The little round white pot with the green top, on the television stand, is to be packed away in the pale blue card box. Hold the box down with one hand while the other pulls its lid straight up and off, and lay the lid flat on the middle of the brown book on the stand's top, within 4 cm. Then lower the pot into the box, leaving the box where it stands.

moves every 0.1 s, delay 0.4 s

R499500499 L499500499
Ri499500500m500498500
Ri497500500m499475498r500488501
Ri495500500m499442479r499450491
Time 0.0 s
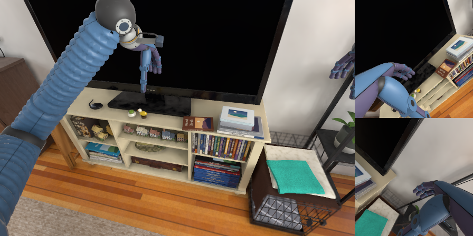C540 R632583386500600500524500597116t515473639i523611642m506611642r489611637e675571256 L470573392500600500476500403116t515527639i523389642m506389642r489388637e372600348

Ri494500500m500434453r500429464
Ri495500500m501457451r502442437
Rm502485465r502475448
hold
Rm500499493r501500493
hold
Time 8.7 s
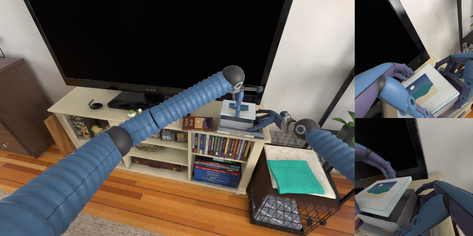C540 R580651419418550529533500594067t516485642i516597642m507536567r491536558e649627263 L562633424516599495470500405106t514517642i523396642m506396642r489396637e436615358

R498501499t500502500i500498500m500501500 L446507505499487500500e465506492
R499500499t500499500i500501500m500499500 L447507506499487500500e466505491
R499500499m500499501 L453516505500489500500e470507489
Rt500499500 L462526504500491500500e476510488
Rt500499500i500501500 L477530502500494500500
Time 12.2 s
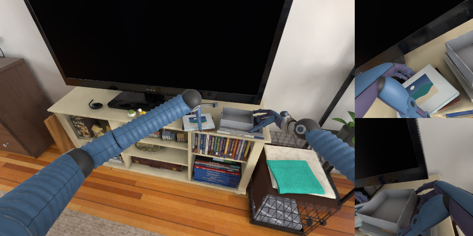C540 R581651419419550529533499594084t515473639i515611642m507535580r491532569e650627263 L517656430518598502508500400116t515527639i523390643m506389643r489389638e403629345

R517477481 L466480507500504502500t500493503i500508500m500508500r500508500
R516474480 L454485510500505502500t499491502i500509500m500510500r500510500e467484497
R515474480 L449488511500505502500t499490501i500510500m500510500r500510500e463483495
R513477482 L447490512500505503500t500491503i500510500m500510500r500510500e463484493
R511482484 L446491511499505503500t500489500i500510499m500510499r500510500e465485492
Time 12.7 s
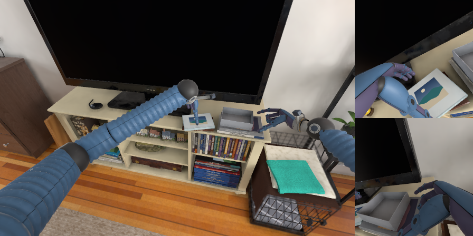C540 R590645413419550529533499594084t515473639i515611642m507535580r491531571e655624257 L511645431516599502505501400115t516524640i523393643m506393643r489392638e399624348

R509485488 L446492512499505503500i500510500m500510500r500510500e466484491
R506489491 L446493512500506503500t500496497i500504500m500505500r500505500e467485490
R503495495 L446495512500506503500t500496500i500504500m500504500r500504500e469486489
R500499498 L446497511500505502500t500498501i500502500m500501500e470486488
L446497511500505502500t500496502i500505500m500502500e472485487
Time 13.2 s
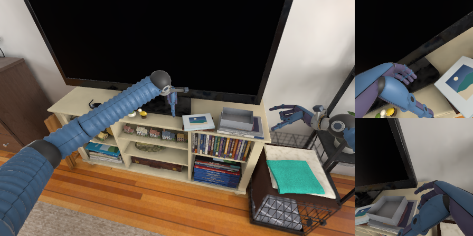C540 R597634404419550529533499594084t515473639i515611642m507535580r491531571e663616248 L483639438511599500496500400081t515507644i523410642m506410642r489409638e380616344

L446499511500505503500t500503497i500501500e475486488
L446499512500505503500t500502496
L447501512500506503500
L449502511500505503500t500498500
L455506509500504503500t500496501
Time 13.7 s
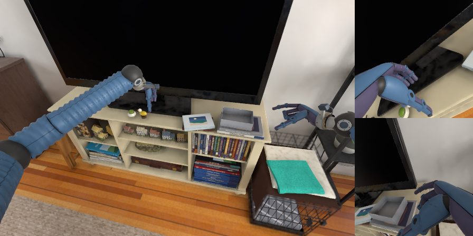C540 R599631402419550529533499594084t515473639i515611642m507535580r491531571e665615246 L454637445506600499485500401073t515504645i523417642m506415642r489415638e362608337

L467514507500503502500t500499500i500501500
L480521504500502501500t500496501i500503500m500502500
L491522501t500498500i500499500m501500500
L497517500t500498501i500501500m500501500e501503499
L500510499t500499500i500498500m500499500
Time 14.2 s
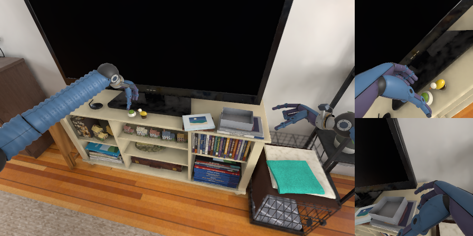C540 R599631402419550529533499594084t515473639i515611642m507535580r491531571e665615246 L428638451500600498476498403073t515504642i523416642m506416642r489415638e350602331

hold
hold
hold
hold
hold
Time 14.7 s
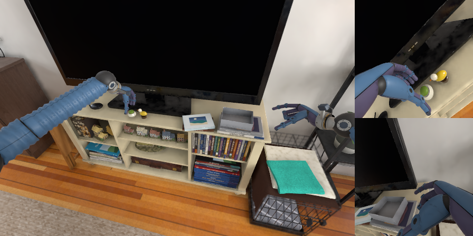C540 R599631402419550529533499594084t515473639i515611642m507535580r491531571e665615246 L424647452500600498475498403070t515501643i523417642m506416642r489415638e348603328

R501500499 L502500499
R502500499 L503500499
hold
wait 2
L500510500
L500520501t500498500i500502500m500502500r500502500
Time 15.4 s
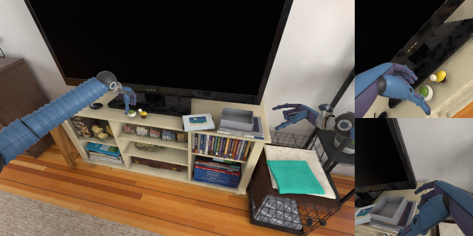C540 R599631402419550529533499594084t515473639i515611642m507535580r491531571e665615246 L425647452500600498475498403070t515501643i523416642m506416642r489415638e349603329

R500501499 L500524501i500501500m500501500r500503500
L500520500t500493502i500504500m500502500
L500516499501500500500t500499500i500501500m500501500
L500514499t500495501i500503500m500502500r500505500
L500509500t500501500i500501500r500502500
Lt500497500i500505500m500503501r500504500
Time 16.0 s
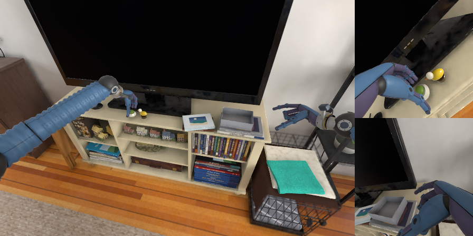C540 R599632402419550529533499594084t515473639i515611642m507535580r491531571e665615245 L425654452500600498475498403067t515499643i523417642m506417642r489417638e350606328

L500504499t500495500i500507500m500505501r500505500
Lt500491500i500510500m500507501r500509500
Lt500495501i500510500r500506500
Lt500499500i500501500m500499500r500505500
Lt500493501i500502499m500501499r500503500
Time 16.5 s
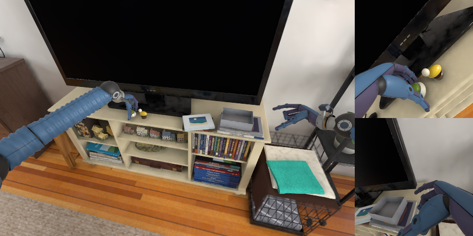C540 R599631402419550529533499594084t515473639i515611642m507535580r491531571e665615246 L425659453500600500475500403058t515495644i523421642m506423641r489421638e350608328

Lt500486501i499505498m500502499
Lt500482502i499508498m500504500
L500495499m500505499
L500488499i499510498m500506499r500501500
L500479500m500508498
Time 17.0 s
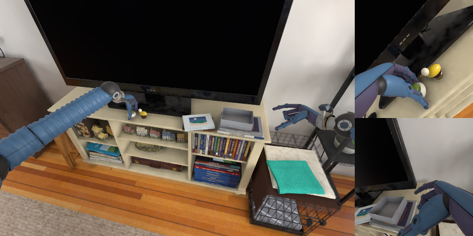C540 R599632402419550529533499594084t515473639i515611642m507535580r491531571e665615246 L425659452500600499475499403047t515490644i523428642m506427641r489431638e350608327

L501471499t501486500r500501500
L502463499e499485507
L506459498500502500500
L521465494500506500500
L539477490499511500500
